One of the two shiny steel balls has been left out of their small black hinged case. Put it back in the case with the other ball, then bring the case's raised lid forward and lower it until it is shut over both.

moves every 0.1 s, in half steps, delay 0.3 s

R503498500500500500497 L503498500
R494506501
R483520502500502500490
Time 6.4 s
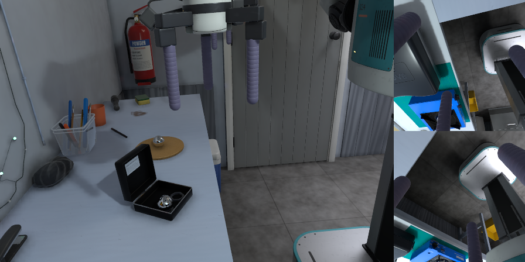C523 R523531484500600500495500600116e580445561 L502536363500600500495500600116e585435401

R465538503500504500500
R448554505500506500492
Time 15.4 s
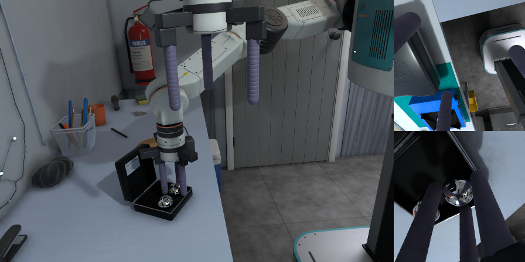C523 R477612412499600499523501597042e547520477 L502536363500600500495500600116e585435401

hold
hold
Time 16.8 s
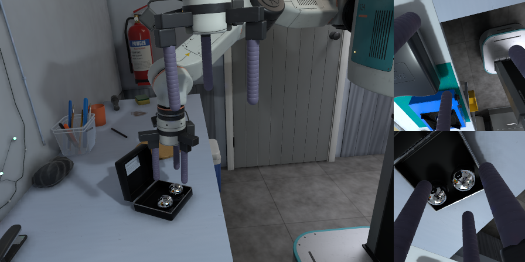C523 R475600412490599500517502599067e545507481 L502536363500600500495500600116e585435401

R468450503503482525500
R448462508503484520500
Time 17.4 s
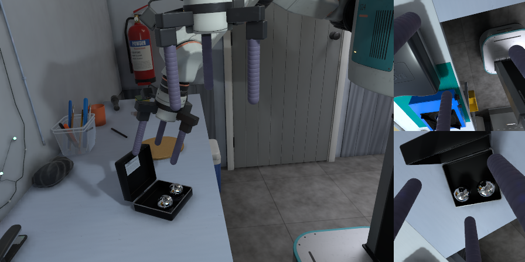C523 R464583412463593499495500600090e547490485 L502536362500600500495500600116e585435401

R495544504
R515530497
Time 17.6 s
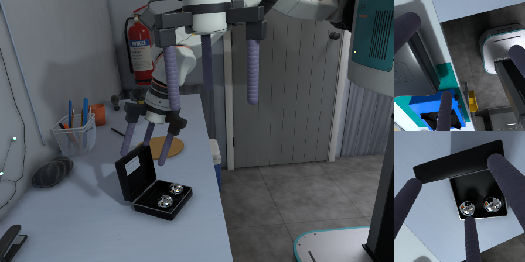C523 R456586414460592498493499600090e546494484 L501536363500600500495500600116e585435401

R539510485500500497500
R560494478500500490500
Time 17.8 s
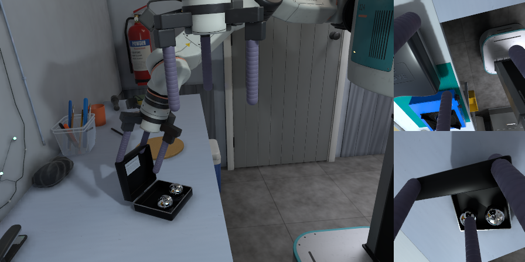C523 R454592415460592498492499600090e545500484 L501537362500600500495500600116e585435401

R572494472501500486500
R574498469501500483500
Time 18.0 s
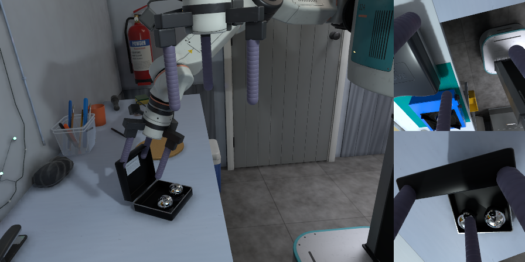C523 R456594414459591498492499600091e545502483 L502536362500600500495500600116e585435401

R577504469499500482500
R575514472500500480500
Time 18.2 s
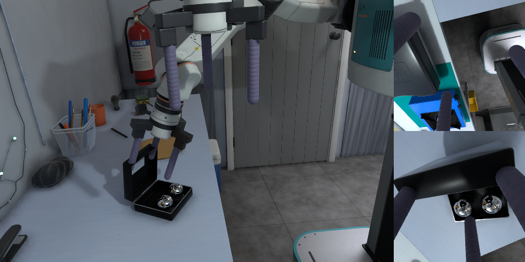C523 R463594411463593498492499600090e545499483 L502536363500600500495500600116e585435401

R567526476502500481500e501538488
R557534478501500483500e499550489
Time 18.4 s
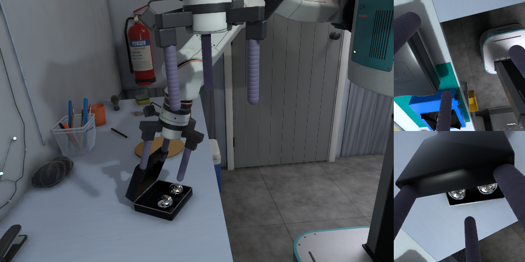C523 R471594407470595498492499600090e546498482 L502536362500600500495500600116e585435401

R542534485501500486500
R530528490501500488500
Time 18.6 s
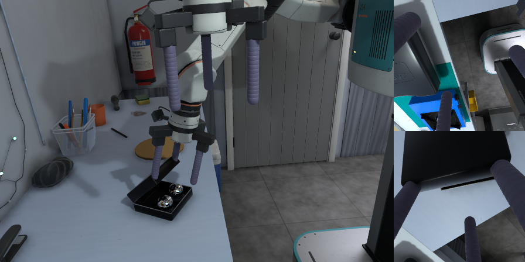C523 R479596403477597499492499600090e547498480 L502536362500600500495500600116e585435401

R521520496499500492500
R514514498499500494500
